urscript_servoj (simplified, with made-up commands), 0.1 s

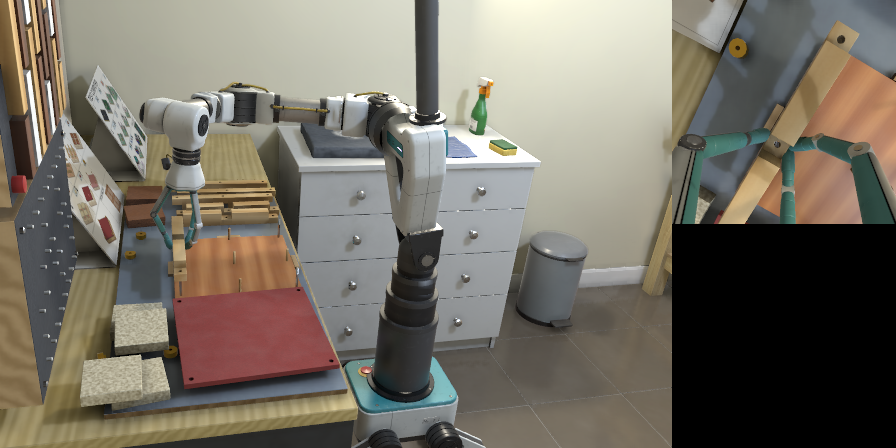R joints 99 17 -81 78 -95 97 61, 607 40 79, 7 1 -100, -100 0 -7, 18, tips 0 -24 199, 6 9 197, -6 9 197. Torso joints 240. Base. Camera 632 1401 784, -25 -87 -43, -97 24 7
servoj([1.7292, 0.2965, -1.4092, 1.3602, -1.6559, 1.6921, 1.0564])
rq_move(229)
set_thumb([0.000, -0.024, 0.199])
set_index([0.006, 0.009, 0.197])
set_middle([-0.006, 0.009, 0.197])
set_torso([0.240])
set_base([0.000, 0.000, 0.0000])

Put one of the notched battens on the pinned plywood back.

servoj([1.7229, 0.2925, -1.4137, 1.3505, -1.6566, 1.6917, 1.0507])
rq_move(250)
set_thumb([0.000, -0.009, 0.195])
set_index([0.001, -0.001, 0.194])
set_middle([0.000, -0.001, 0.193])
set_base([0.000, 0.000, 0.0002])
